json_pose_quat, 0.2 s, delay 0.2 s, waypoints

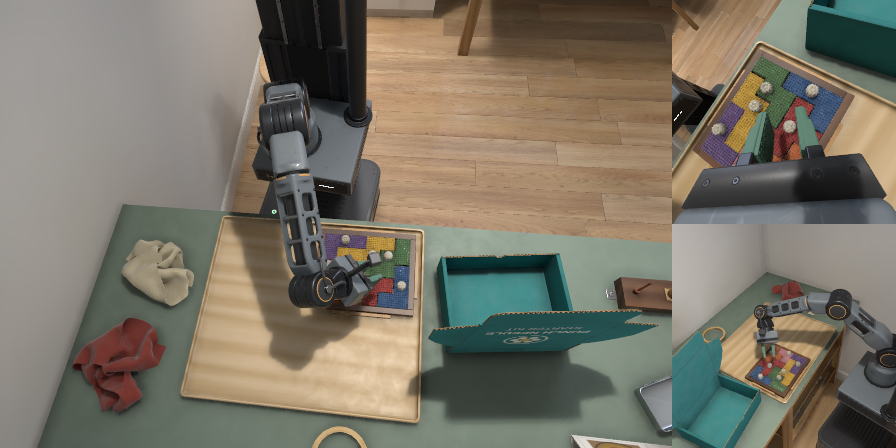R 479 311 103, -53 50 -69, 69 73 0, 29. Base. Camera 806 371 1066, -41 -15 -90, -23 97 -6
{"arm": {"position": [0.479, 0.311, 0.103], "rotation": [0.369, -0.340, -0.853, -0.146], "gripper": 0.029}, "base": [0.000, 0.000, 0.000]}

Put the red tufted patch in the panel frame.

{"arm": {"position": [0.501, 0.290, 0.153], "rotation": [0.368, -0.343, -0.852, -0.148], "gripper": 0.080}}
